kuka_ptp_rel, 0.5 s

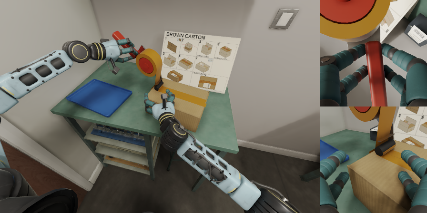R joints 38 4 -67 98 -25 -48 148, 532 171 129, 84 53 -12, 54 -84 1, 77, tips 19 -47 131, 19 47 131, -19 47 131, -19 -48 131. L joints 74 77 -66 98 102 -26 -58, 639 324 265, 86 -43 -28, 13 70 -70, 15, tips 19 15 131, 19 -16 129, -19 -13 130, -19 18 131. Torso joints 656. Base. Head 18 46. Camera 129 27 508, 66 22 -71, 31 -95 0

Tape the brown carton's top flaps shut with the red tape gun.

R: PTP_REL {A1 -0.17, A2 0.06, A3 -0.05, A4 0.04, A5 -0.26, A6 0.08, A7 0.14}
R: GRIP(77.9)
L: PTP_REL {A1 -4.88, A2 -0.45, A3 1.85, A4 -10.14, A5 29.63, A6 -2.06, A7 -20.95}
L: GRIP(0.0)
L: SET_thumb({thumb_x 0.6, thumb_y -0.3, thumb_z -1.1})
L: SET_index({index_x 0.5, index_y -0.3, index_z 1.2})
L: SET_middle({middle_x 0.0, middle_y -1.0, middle_z 1.1})
L: SET_ring({ring_x 0.5, ring_y 0.2, ring_z -1.0})
